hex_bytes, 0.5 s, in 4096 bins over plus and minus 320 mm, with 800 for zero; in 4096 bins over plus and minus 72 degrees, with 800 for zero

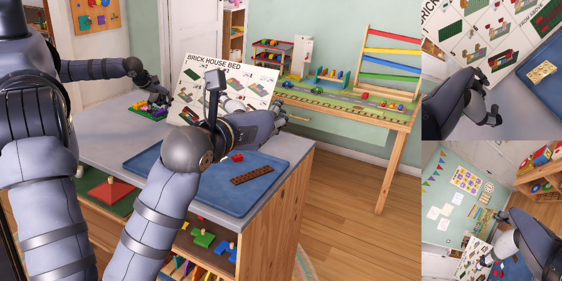R 76 247 623, 0 -3 100, 98 19 1, 96, tips 15 -12 123, 21 106 124, 4 106 125, -13 107 122, -28 104 102. L -188 560 1274, -2 100 -1, -68 -2 -73, 28, tips 16 -17 107, 16 -77 107, 6 -43 74, -10 -40 66, -21 -39 60. Base. Camera 1421, 1 47 88, 100 -2 0

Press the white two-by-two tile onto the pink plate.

800800800800800800000800800800800800800800800800800800800800800800B6986B8518127FC84BB33800800800800800800800800800800800800800800800800800800
